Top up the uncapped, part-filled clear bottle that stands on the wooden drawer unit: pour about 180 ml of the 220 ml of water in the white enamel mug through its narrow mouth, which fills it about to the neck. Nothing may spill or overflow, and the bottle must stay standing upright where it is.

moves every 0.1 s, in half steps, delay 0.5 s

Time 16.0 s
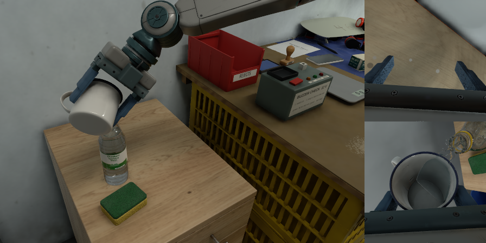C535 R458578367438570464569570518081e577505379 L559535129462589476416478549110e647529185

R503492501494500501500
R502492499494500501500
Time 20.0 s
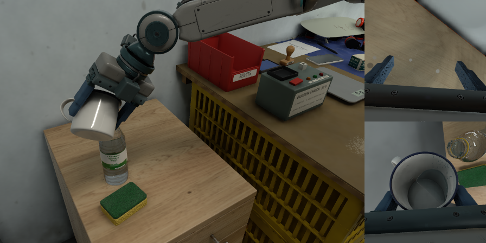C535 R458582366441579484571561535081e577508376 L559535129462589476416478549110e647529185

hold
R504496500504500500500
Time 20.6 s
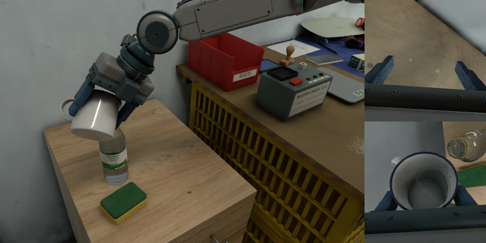C535 R458582366441579484571561535081e577508376 L559535129462589476416478549110e647529185

R503510493540500496500
R502508492543500497500
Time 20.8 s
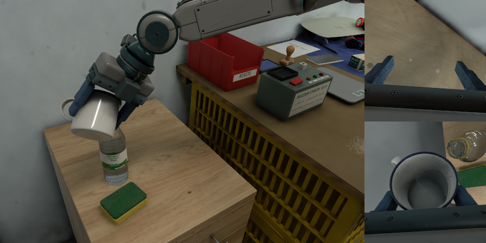C535 R458582366441579485571560536081e577508376 L559535129462589476416478549110e647529185

R501506490546500497500
R500506486546500497500
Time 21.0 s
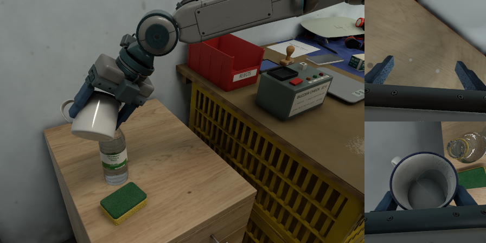C535 R458583366442580488572558539081e577509375 L559534129462589476416478549110e647529185

R500506477545500496500
R500508469545500496500
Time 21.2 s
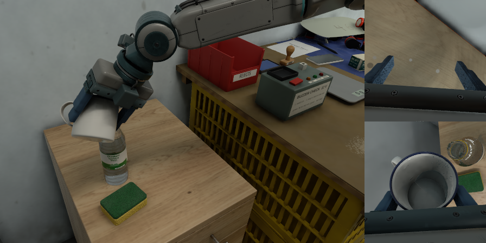C535 R458584366443582497572553545081e576511373 L559535129462589476416478549110e647529185

R504508465545500496500
R521510466545498496500
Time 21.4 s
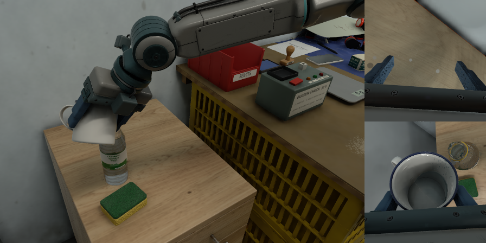C535 R458586365444582508573545551081e576513369 L559535129462589476416478549110e647529185

R542512473543494497500
R574518489537490498500
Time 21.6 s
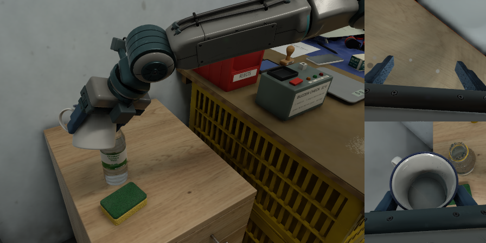C535 R458587364445581520573536557081e575516364 L559535129462589476416478549110e647529185

R597522508529486498500
R610528521521484499500
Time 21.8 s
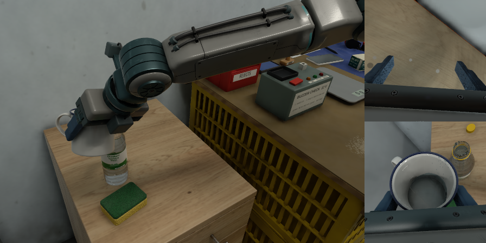C535 R458588362446578531574527562081e574519358 L559534129462589476416478549110e647529185

R610532528512484500500 L504496502
R606538533506484501500
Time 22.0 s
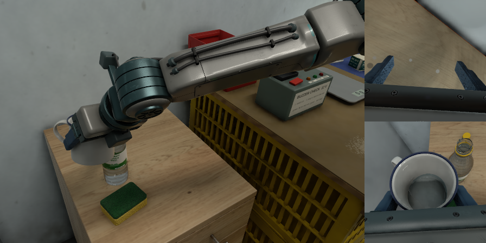C535 R458589359447574541574517565081e574522351 L558535129462589476416478549110e647529185

R602540538503486501500 L502498499
R599544544500486500500
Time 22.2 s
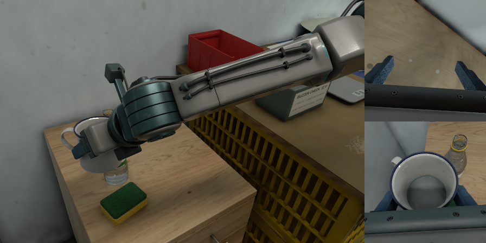C535 R464591357446569549572508569081e578526350 L558535128462589476416478549110e647529185

R596544551500486500500
R590548557500486500500
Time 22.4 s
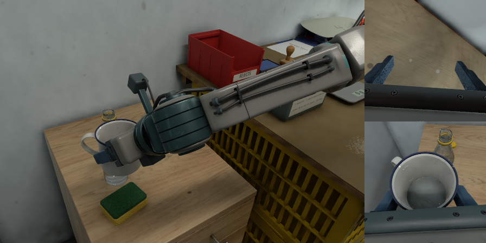C535 R474594359444565551569502573081e587529355 L559535129462589476416478549110e647529185

R584550563500486500500
R577554567500486500500
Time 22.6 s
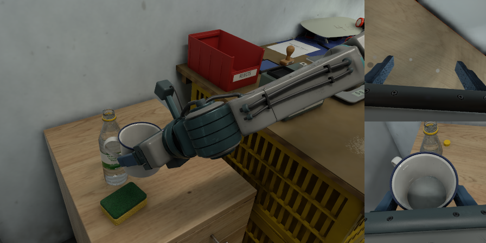C535 R483597361441564549565500576081e596529362 L559534129462589476416478549110e646529185

R571556569500488500500
R557562557500490500500
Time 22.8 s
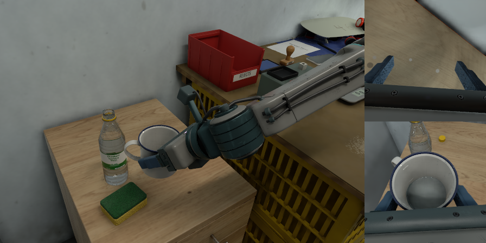C535 R492602365439564547561500579081e604529368 L559535129462589476416478549110e646529185

R544566541500490500500
R529564524500492500500
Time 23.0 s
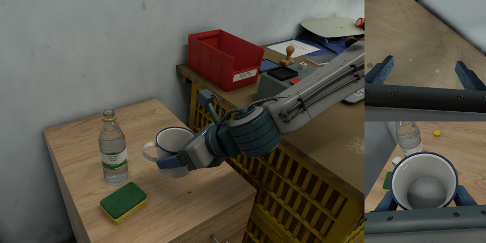C535 R501606370437564544558500582081e610527373 L559534129462589476416478549110e646529185

R522558512
R512544504500498500500
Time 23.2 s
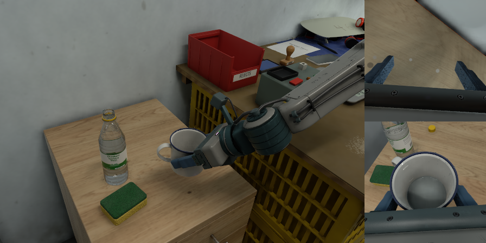C535 R508612377435564541554500584081e615525377 L559534129462589476416478549110e646529185

R507534500
R504522500
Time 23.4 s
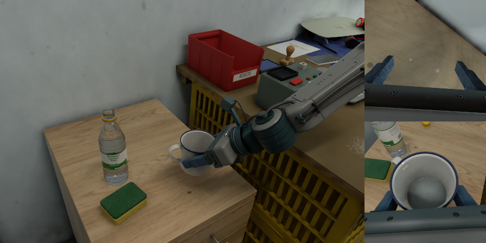C535 R513618383434564539551501586081e618525378 L559534129462589476416478549110e646529185

R504516500
R503508498
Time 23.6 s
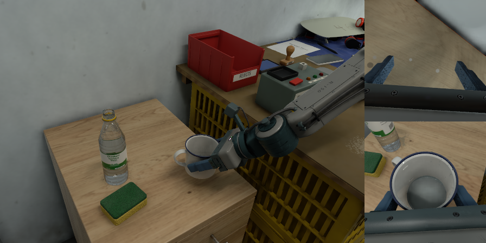C535 R516624385433564537548500588081e618526376 L559534129462589476416478549110e646529185

hold
hold
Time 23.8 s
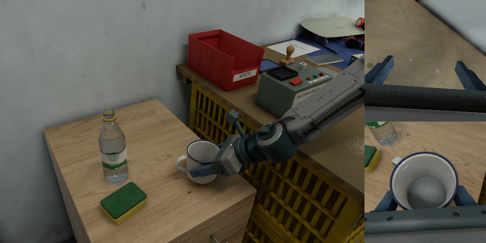C535 R517629386432564536547501588081e617529373 L559534129462589476416478549110e646529185

hold
R503498501500500500529
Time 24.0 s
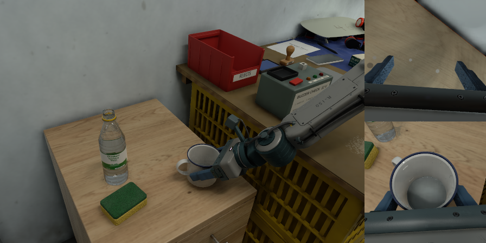C535 R517632386432564536547500588081e616530370 L559534129462589476416478549110e646529185

hold
hold
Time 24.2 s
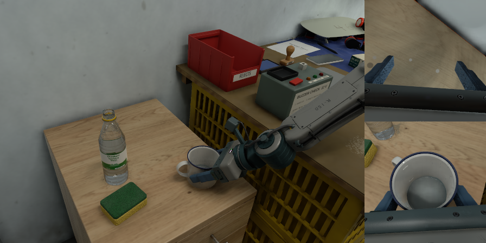C535 R518633386432564536547500588081e616531369 L559534129462589476416478549110e646529185

hold
hold
